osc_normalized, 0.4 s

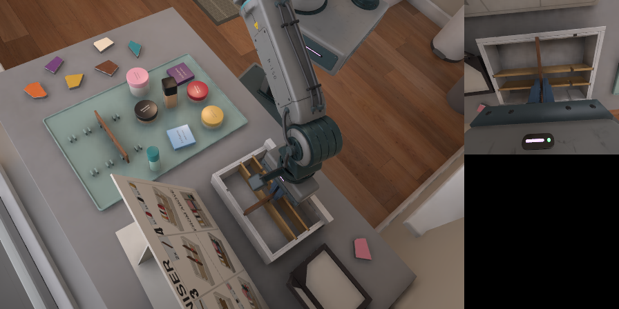R 588 288 67, 2 1 -100, -31 -95 -1, 4. Camera 904 291 721, -44 -18 -88, -60 78 14

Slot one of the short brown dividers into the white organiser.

[0.000, -0.002, -0.058, 0.000, 0.000, 0.000, 1.00]
